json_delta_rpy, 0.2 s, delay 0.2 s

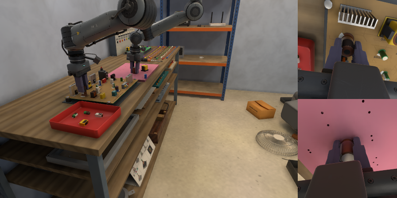R 346 -138 787, 9 1 -100, 99 7 9, 24. L 363 280 820, 0 0 -100, 19 -98 0, 24. Base. Camera -276 832 1127, 43 -80 -43, -89 -46 -3

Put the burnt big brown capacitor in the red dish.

{"right": {"position": {"x": -0.1, "y": -0.1, "z": 0.7}, "rotation": {"roll": 0.5, "pitch": -0.9, "yaw": 0.0}, "grip": 0.00}, "left": {"position": {"x": -0.5, "y": 0.4, "z": 7.3}, "rotation": {"roll": 0.0, "pitch": -0.2, "yaw": -0.1}, "grip": 0.00}}
